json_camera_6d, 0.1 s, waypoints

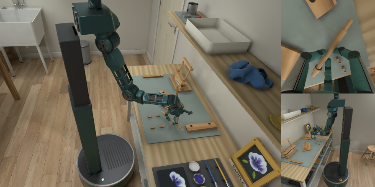R 221 186 1279, -8 74 67, -76 39 -52, 24, tips 0 -15 153, 20 11 152, -20 11 153. Base. Camera 1035, 6 -75 -66
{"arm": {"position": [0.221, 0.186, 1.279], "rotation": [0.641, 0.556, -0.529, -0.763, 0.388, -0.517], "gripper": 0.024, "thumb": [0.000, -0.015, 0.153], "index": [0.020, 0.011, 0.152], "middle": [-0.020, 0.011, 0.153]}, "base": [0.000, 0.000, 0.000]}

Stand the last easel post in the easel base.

{"arm": {"position": [0.212, 0.171, 1.284], "rotation": [0.687, 0.482, -0.545, -0.727, 0.475, -0.496], "gripper": 0.009, "thumb": [0.000, 0.007, 0.141], "index": [0.016, 0.010, 0.150], "middle": [-0.012, 0.008, 0.150]}, "base": [0.000, 0.000, 0.000]}
